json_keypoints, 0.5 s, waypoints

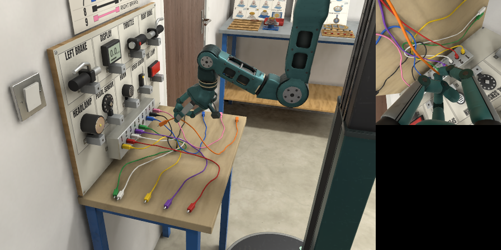R 434 22 964, 63 18 -75, 67 36 65, 14, tips 0 29 105, 8 4 148, -6 4 148. Base. Camera 116 970 1511, 25 -83 -50, -96 -29 0
{"arm": {"points": [358.1, 0.7, 1054.2, 422.9, 15.8, 953.0, 445.3, 28.0, 974.7], "thumb": [0.0, 29.0, 105.1], "index": [7.6, 4.4, 148.4], "middle": [-6.5, 3.7, 147.5]}, "base": [0.0, 0.0, 0.000]}

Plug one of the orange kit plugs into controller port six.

{"arm": {"points": [356.6, 28.2, 1055.4, 411.2, 59.3, 951.9, 427.2, 78.7, 971.0], "thumb": [0.0, 28.8, 103.2], "index": [-5.5, -2.7, 139.4], "middle": [6.2, -3.0, 139.0]}}
